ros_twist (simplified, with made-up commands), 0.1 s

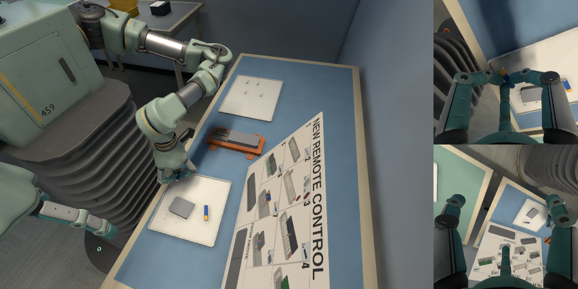R 374 -255 293, 0 0 -100, 0 100 0, 142, tips 0 -82 147, 71 41 147, -71 41 147. L 357 34 31, 0 0 -100, 96 27 0, 10, tips 0 15 132, 10 -7 131, -9 -7 131. Base. Camera 647 -253 598, -30 59 -75, 92 39 -6

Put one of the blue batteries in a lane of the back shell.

right_twist: {linear: {x: 0.000, y: 0.000, z: 0.000}, angular: {x: 0.00, y: 0.00, z: 0.00}}
right_gripper: {position: 0.142}
right_thumb: {thumb_x: 0.000, thumb_y: 0.000, thumb_z: 0.000}
right_index: {index_x: 0.000, index_y: 0.000, index_z: 0.000}
right_middle: {middle_x: 0.000, middle_y: 0.000, middle_z: 0.000}
left_twist: {linear: {x: 0.001, y: -0.002, z: 0.039}, angular: {x: 0.00, y: 0.00, z: 0.00}}
left_gripper: {position: 0.000}
left_thumb: {thumb_x: 0.000, thumb_y: 0.000, thumb_z: 0.000}
left_index: {index_x: 0.000, index_y: 0.000, index_z: 0.000}
left_middle: {middle_x: 0.000, middle_y: 0.000, middle_z: 0.000}
cmd_vel: {linear: {x: 0.000, y: 0.000}, angular: {z: 0.00}}
